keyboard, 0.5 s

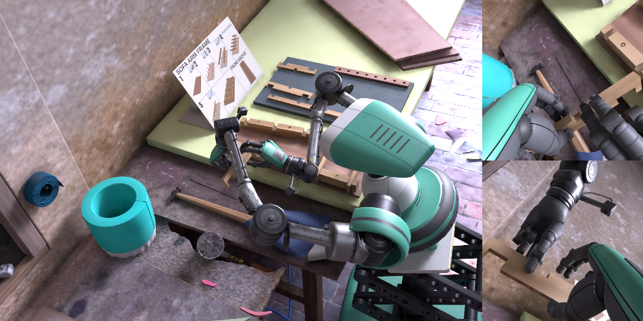R -132 1241 1230, -85 37 38, -33 -93 16, 42, tips 15 18 125, 23 75 126, 7 75 125, -10 40 65, -21 39 58. L -172 1243 1189, 36 92 -14, 79 -38 -49, 7, tips 15 -36 124, 23 -58 125, 6 -58 125, -10 -42 56, -22 -41 51. Base. Camera 1445, -9 71 70, 99 12 0

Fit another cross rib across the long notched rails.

R> d25 r5 w67 k3 e9 l4 x1 L> x7
